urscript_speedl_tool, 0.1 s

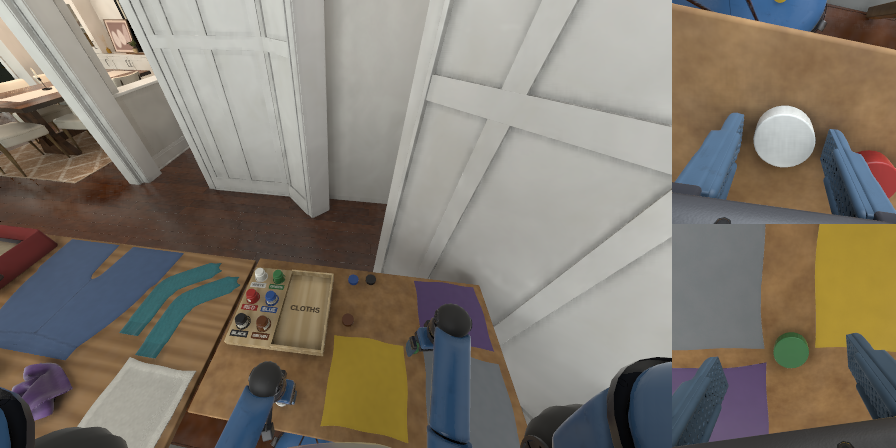R 275 757 215, 0 100 0, -100 0 -4, 94. L -165 856 115, 0 100 0, -99 0 14, 62. Base. Camera 875, 0 71 71, 100 0 0

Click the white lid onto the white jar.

speedl(in_tool([0.000, 0.000, 0.000, 0.00, 0.00, 0.00]), a=5) # right
rq_move(0) # right
speedl(in_tool([0.001, 0.007, -0.001, -0.01, 0.03, 0.00]), a=5) # left
rq_move(87) # left
set_base([0.000, 0.000, 0.00])
